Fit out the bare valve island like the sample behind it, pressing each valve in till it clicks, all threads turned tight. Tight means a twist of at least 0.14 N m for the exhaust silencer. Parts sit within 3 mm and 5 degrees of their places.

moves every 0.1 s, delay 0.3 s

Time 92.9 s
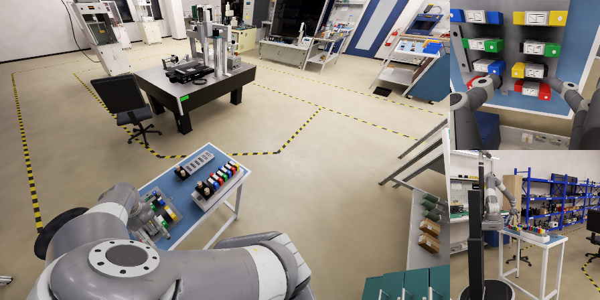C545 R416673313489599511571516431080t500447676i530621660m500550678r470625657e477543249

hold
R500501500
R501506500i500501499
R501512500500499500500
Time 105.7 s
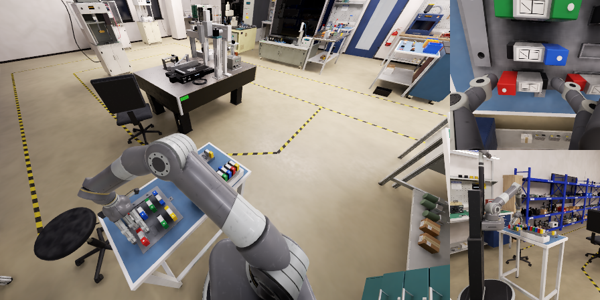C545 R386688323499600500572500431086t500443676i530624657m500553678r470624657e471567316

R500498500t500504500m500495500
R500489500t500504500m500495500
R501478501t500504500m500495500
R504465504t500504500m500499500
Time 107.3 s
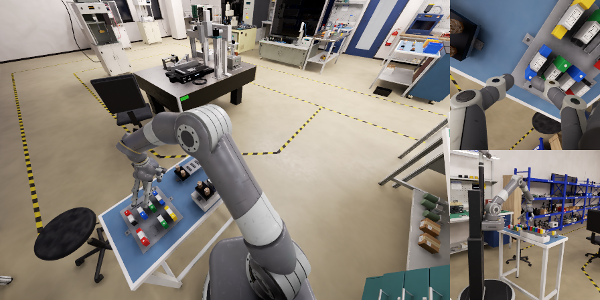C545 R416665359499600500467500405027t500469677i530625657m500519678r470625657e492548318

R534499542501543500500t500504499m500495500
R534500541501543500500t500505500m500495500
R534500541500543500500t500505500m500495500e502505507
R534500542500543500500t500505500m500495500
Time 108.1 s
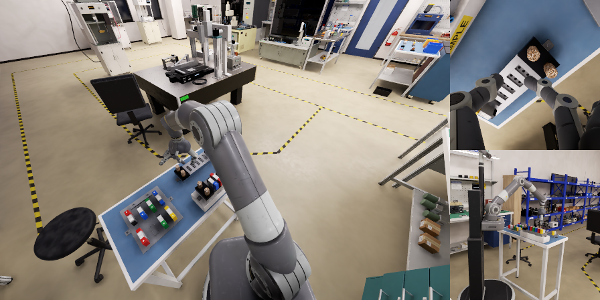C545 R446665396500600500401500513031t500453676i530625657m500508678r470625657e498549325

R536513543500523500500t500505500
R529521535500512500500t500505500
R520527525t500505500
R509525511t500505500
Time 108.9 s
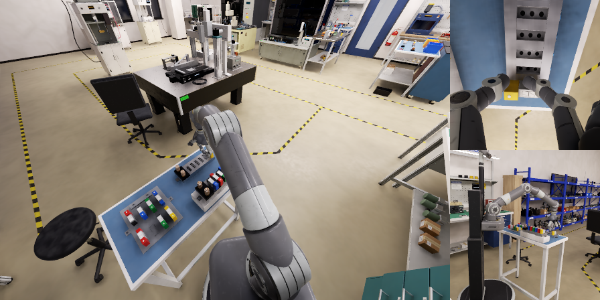C545 R470678425501600499428501569020t500463676i530625657m500507678r470625657e501566341

Rt500505500
Rt500505500
Rt500505500
Rt500505500
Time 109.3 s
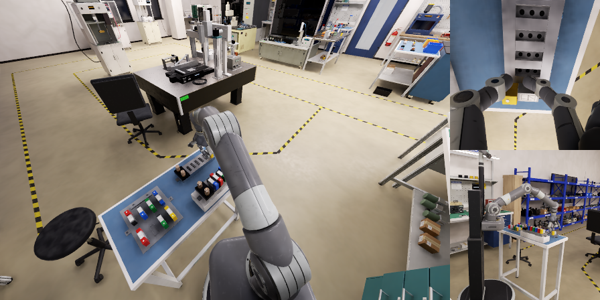C545 R470680425501600500427500569014t500469676i530625657m500507678r470625657e501567342

Rt500505500
Rt500505500
Rt500505500
Rt500505500
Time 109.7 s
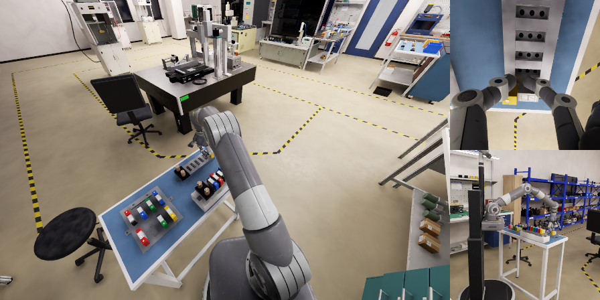C545 R470680425501600500427500569010t500473676i530625657m500507678r470625657e501567342

Rt500505500
R500498499t500501500m500511500
R500490499t500491500m500520500
R496482495t500482500m500527500
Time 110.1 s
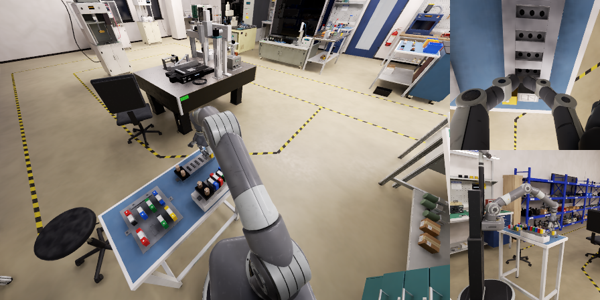C545 R470680425501600500427500569004t500480676i530625657m500507678r470625657e501567342

R485478482500499500500t500475500m500529500
R474479469500495500500t500472500m500529500
R468485460500483500500
R466492458500471500500
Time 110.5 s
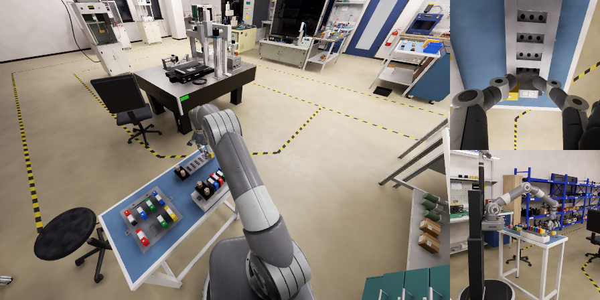C545 R468675423501600500427500569033t500471676i530625657m500527678r470625657e501564340

R468497460500463500500
R469499462499459500500
R470500463499458500500
R470500464500457500500
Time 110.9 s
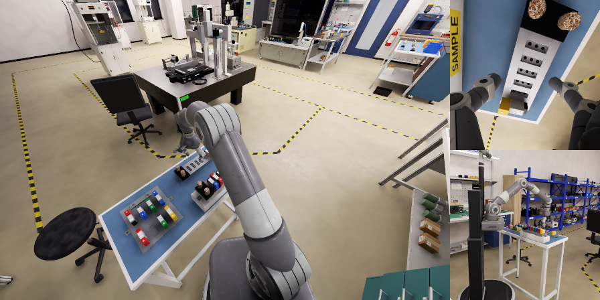C545 R454669405500600501409500541080t500448676i530625657m500551678r470625657e499554331

R470500464500458500500
R470499463499458500500
R471500464499458500500e493497492
R471500464500458500500e492498492
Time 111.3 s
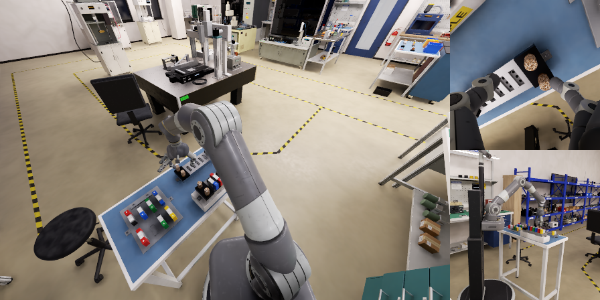C545 R440669389500600501403500476081t500447676i530625657m500551678r470625657e498550326

R470500463500458500500
R470500463500458500500
R471500464500458500500
R471500464499458500500
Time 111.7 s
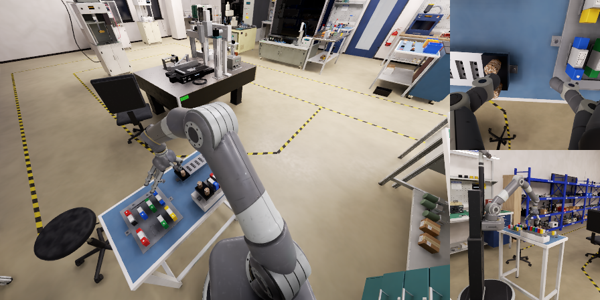C545 R427669373500600501438500421082t500447676i530625657m500552678r470625657e496549322

R470500463499458500500
R470500464500459500500
R470500464500459500500
R469501462500460500500
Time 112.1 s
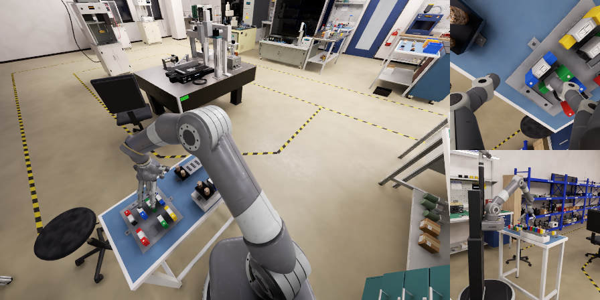C545 R414669356500600500500500400082t500447676i530625657m500552678r470625657e492550321

R467502460500466500500
R466503458500475500500
R469506461499487501500
R476509470500496501500
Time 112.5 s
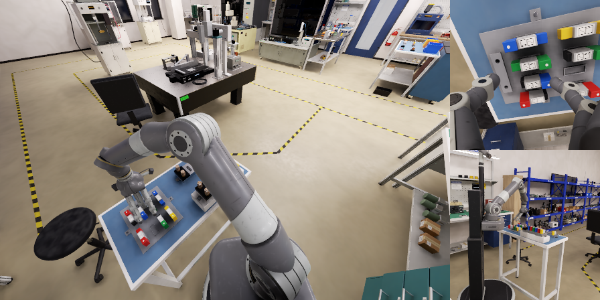C545 R399669339500600500559500419082t500447676i530625657m500552678r470625657e486554319

R486512482
R493513491
R498508497
R500502500
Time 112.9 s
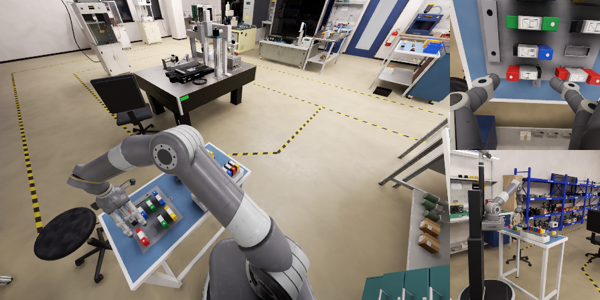C545 R387673324500600500573500431082t500447676i530625657m500552678r470625657e476559315

hold
hold
R500505501
R500512500499501500500
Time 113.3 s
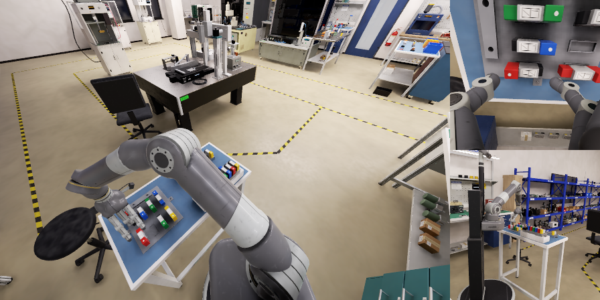C545 R386676323500600500572500431082t500447676i530625657m500552678r470625657e474562315

R501519500
R501523500
R500520500
R500515500
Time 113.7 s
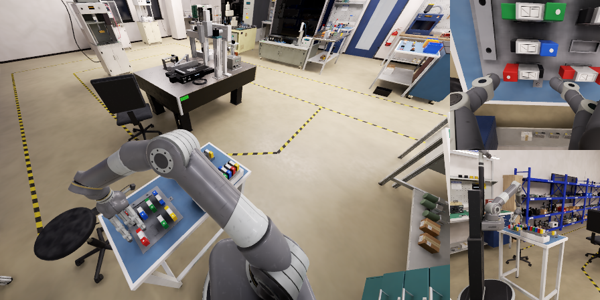C545 R386679323500600499572500430082t500447676i530625657m500552678r470625657e473563315

R500508500
hold
hold
hold
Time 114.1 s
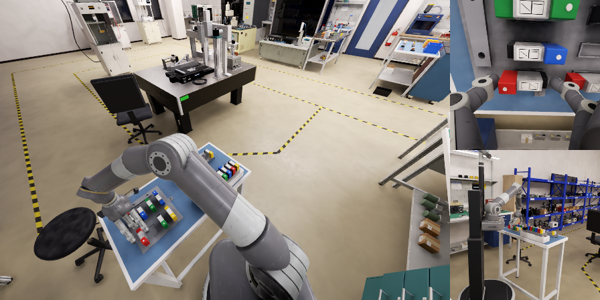C545 R386687323500600499572499430082t500447676i530625657m500552678r470625657e471567317

R501500500t500505500m500495500
R501501500
R500501500m500495500
R500501500t500505500m500495500
Rt500501500m500498500
R500498500t500517497i500496503m500474495r500496503
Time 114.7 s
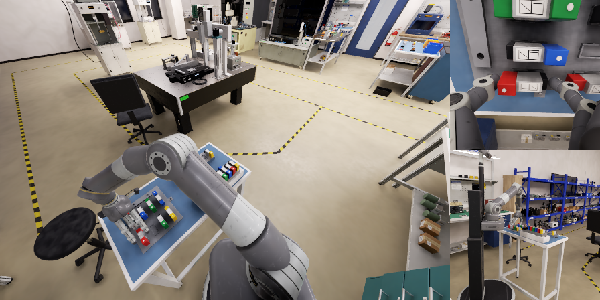C545 R386688323500600499572500430076t500449676i530625657m500549678r470625657e471568317

R500490500t500533492i500493506m500451484r500493506
R501479501t500545485i500493506m500436471r500493506
R504464504500501500500i500492506r500492506
R509455510500504500500t500546484i500492506m500435469r500492506
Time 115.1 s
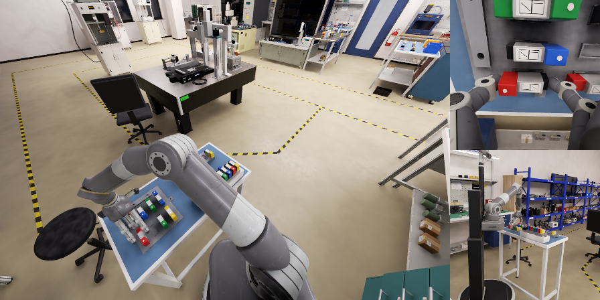C545 R386687323500600499572499430070t500452676i530623658m500545678r470623658e471568317

R520461524500514500500i500492506r500492506
R531472538500525499500t500545485i500492505r500492505
R536484544500535499500i500492505r500492505
R535493543500541500500i500492505r500492505
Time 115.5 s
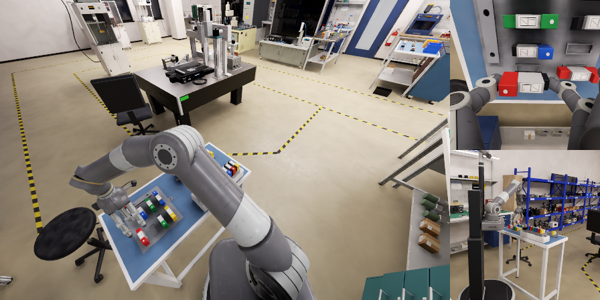C545 R389671326499600500567500426068t500454675i530614666m500545678r470613666e476560316

R534498541500543500500i500492505r500492505
R534499541500543500500i500492504r500492504e513491502
R534499542500543499500e512493502
R534499542500543499500e511495504
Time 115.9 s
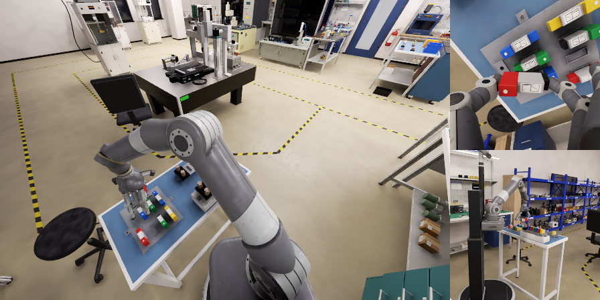C545 R404665345499600500518500402068t500454675i530604672m500545678r470604672e487551318

R534500542500543500500i500496502r500496501e510496504
R534500542500543500500
R535499541500543500500
R534499542501543500500
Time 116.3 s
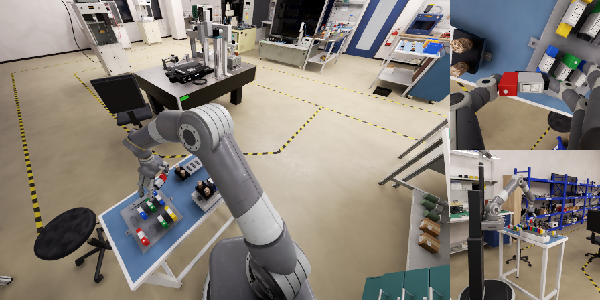C545 R420666364500600500452500412068t500454675i530597675m500545678r470597675e493548319

R534499542501543499500
R534500541500543499500
R534500541500543500500
R534500542501543500500
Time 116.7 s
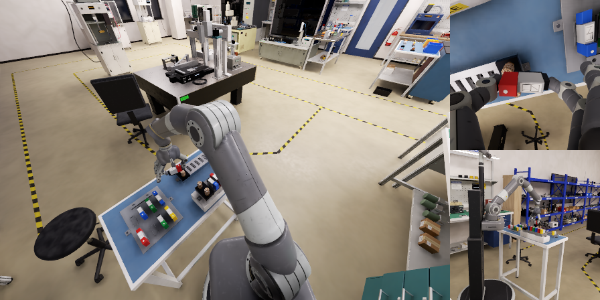C545 R435665383499600500407500462068t500454675i530594677m500545678r470594676e497548322

R535501542501543500500
R535502543500541500500
R536507544500533500500
R536513544501523500500
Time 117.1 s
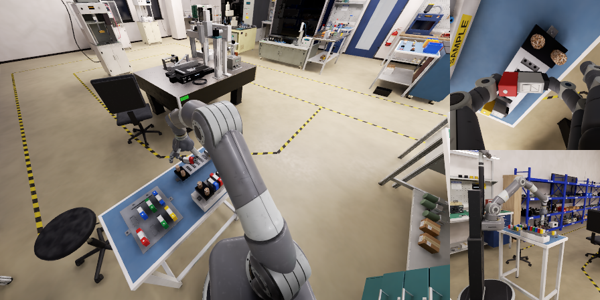C545 R450665401500600501404500529068t500453675i530594677m500545678r470594676e499551327

R529521534501512500500
R520526524
R509525512
R502519503
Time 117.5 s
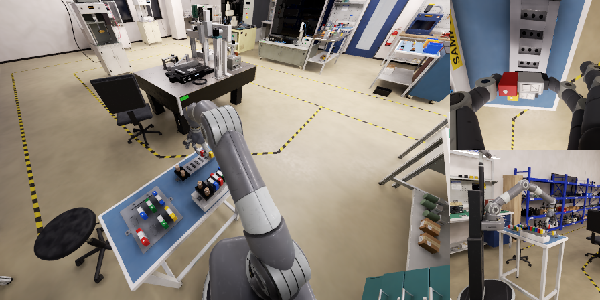C545 R466670420500600500427500568068t500453675i530594677m500545678r470594676e501559336

R500510499
R500503499
hold
hold
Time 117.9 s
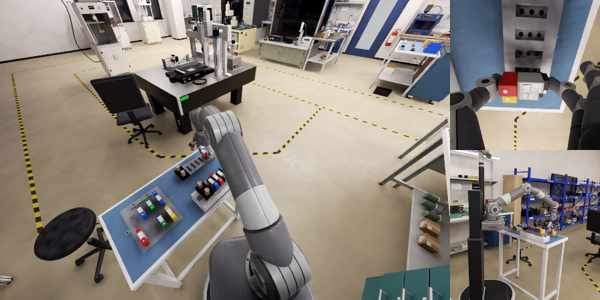C545 R470680425501600500427500569068t500453675i530594677m500545678r470594676e502566342

R500501499501501500500
R500504499
R500506499501500500500
R500508500
R500508500
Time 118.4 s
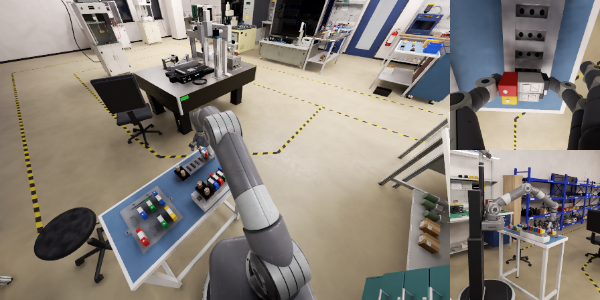C545 R470681425500600501428499569068t500453675i530594677m500545678r470594676e502566342

R500509500
R500512500
R500514500
R500516500
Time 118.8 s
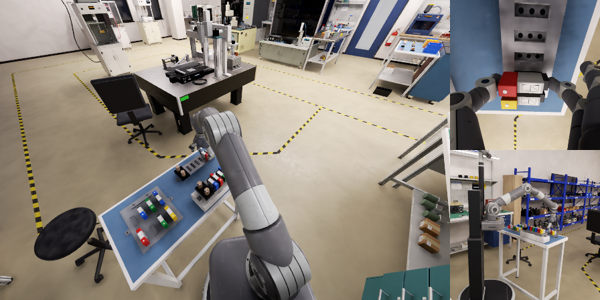C545 R470683425500600503428498569068t500453675i530594677m500545677r470594676e501567343

R500517501m500436471
R500506500
R501497500
R501496500
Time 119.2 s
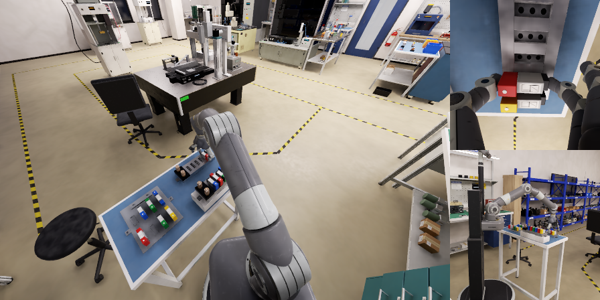C545 R470685425500600503428498569068t500453675i530594677m500545677r470594676e501568344

hold
hold
R500497500t500536490m500449481
R500498500t500512498m500481497
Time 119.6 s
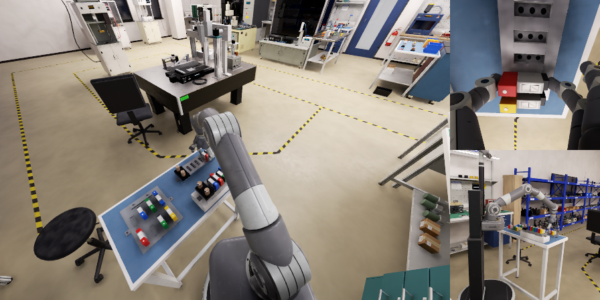C545 R470685424501600502428499569068t500453676i530594677m500544677r470594676e501568342

Rt500499500m500501500
R501499500t500498500m500502500
Rt500497500m500503500
R500497500t500497500m500503500
R500489499t500489500i500515492m500511500r500513493
R498480497500501500500i500522487r500522488
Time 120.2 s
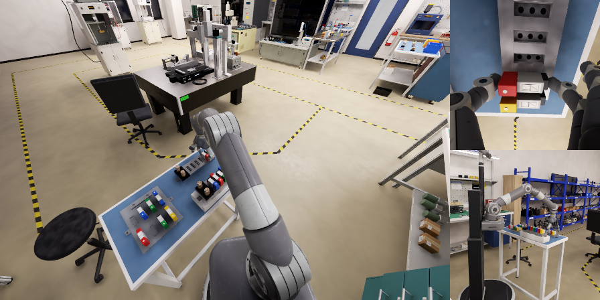C545 R470685425500600502428499569073t500451676i530594677m500547678r470594676e501568343

R490473486500506500500t500493500i500523486m500507500
R482471476500512500500i500516489r500513491
R477478470500524500500i500510492r500511492e483480473
R477488468499537500500i500505495r500509493e478486473
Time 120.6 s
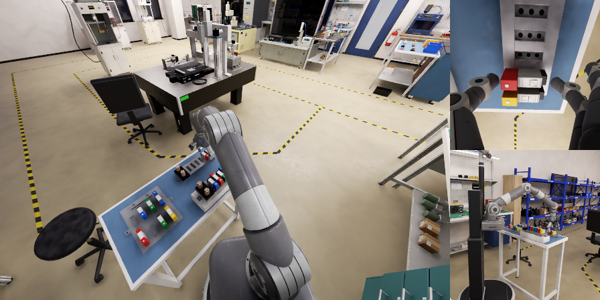C545 R470680424500600502428499570089t500443676i530606671m500556678r470604671e502565341

R477495469499542500500i500503497
R478497471500543500500i500505496r500503498
R478497471501543500500i500505496
R478499471501543500500i500505496
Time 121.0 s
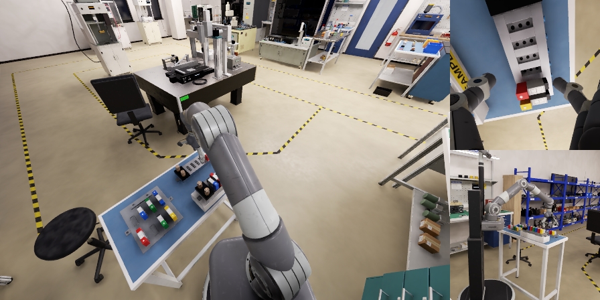C545 R460670412501600502458498591094t500440676i530621660m500557678r470622659e495556330

R478500471500543500500i500501499
R479500471500543500500
R479500471500543500500r500502498
R478500470501543500500
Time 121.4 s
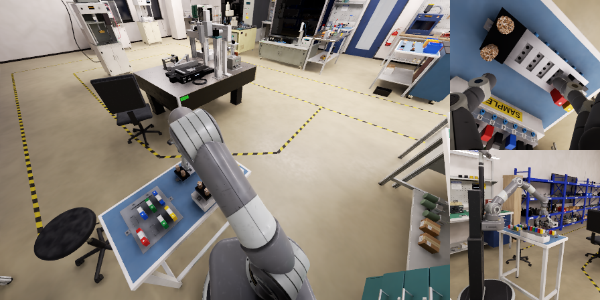C545 R450669399502600503524497597094t500441676i530624657m500557678r470624658e486553319

R478500471501543500500
R478500471500543500500e478506472
R478500472500543499500r500503497
R478501471500543499500
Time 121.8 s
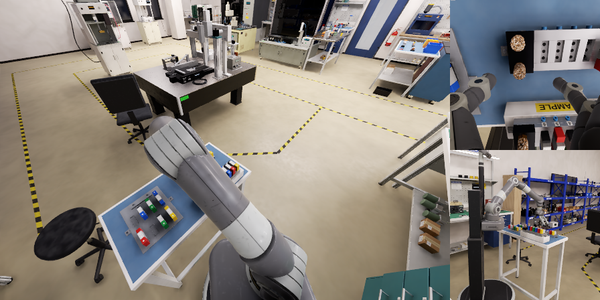C545 R441669386503600502580497560094t500441676i530625657m500557678r470623659e477552307

R478501471500543499500
R479501471500542499500
R477502469500541499500
R475504466500538500500
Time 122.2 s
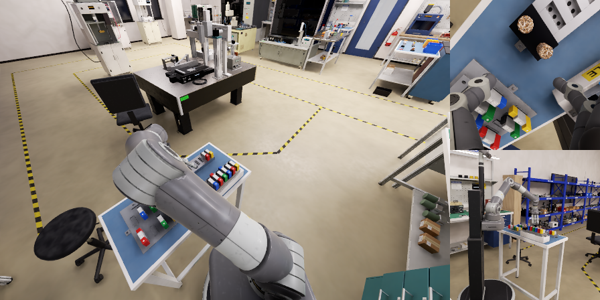C545 R431669373504600500600496497094t500441676i530625657m500557678r470622659e468555294

R475506466500525500500
R477509469500512500500
R485514479
R493515490
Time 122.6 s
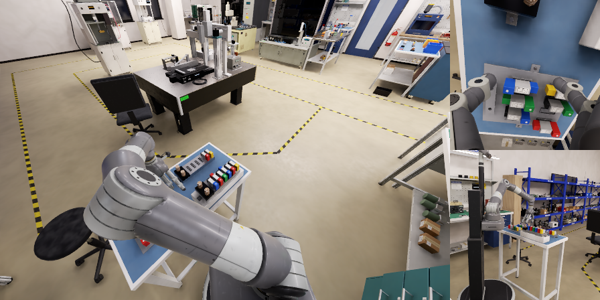C545 R420670359504600497578495438094t500441676i530625657m500557678r470622659e461560282

R498509497
R500503500
hold
hold
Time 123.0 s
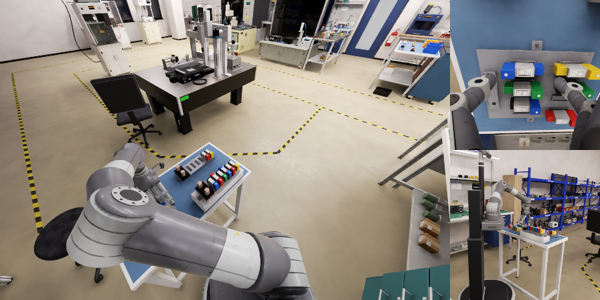C545 R413675349504600497571495430094t500441676i530625657m500557678r470622659e457564275

R500505500
R501511500499499500500
R501518500
R500521500500500500500
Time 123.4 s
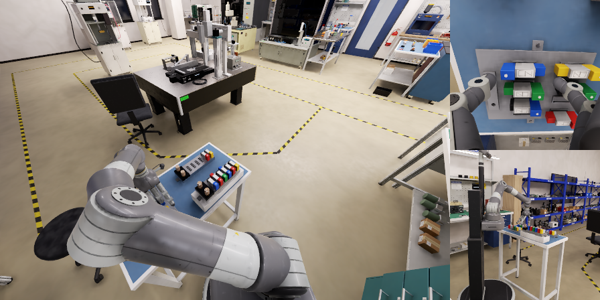C545 R413676349504600497571495430094t500441676i530625657m500557678r470622659e457564276

R500519500
R500514500
R501508500
hold
